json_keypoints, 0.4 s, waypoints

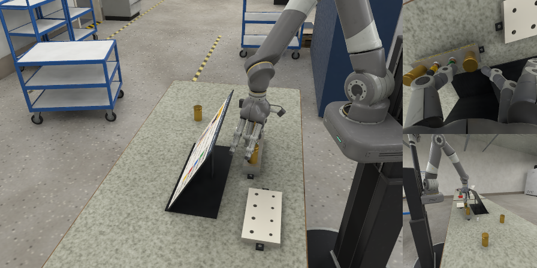R 422 -37 143, 0 0 -100, 56 83 0, 53, tips 0 -40 176, 30 122 159, 0 37 178, -30 122 160. Base. Camera 652 1032 854, -3 -84 -54, -100 4 -2
{"arm": {"points": [421.6, -36.5, 263.0, 401.3, -67.3, 143.2, 442.2, -6.8, 142.9], "thumb": [0.0, -39.6, 175.8], "index": [30.3, 122.1, 159.4], "middle": [0.0, 36.7, 177.9], "ring": [-30.3, 121.6, 159.8]}, "base": [0.0, 0.0, 0.000]}

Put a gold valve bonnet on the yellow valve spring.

{"arm": {"points": [381.9, -185.1, 280.2, 350.7, -205.0, 160.3, 412.5, -165.7, 160.0], "thumb": [0.0, -39.5, 175.9], "index": [30.3, 125.0, 156.5], "middle": [0.0, 37.5, 177.8], "ring": [-30.3, 125.3, 156.7]}, "base": [-0.2, 0.0, 0.000]}
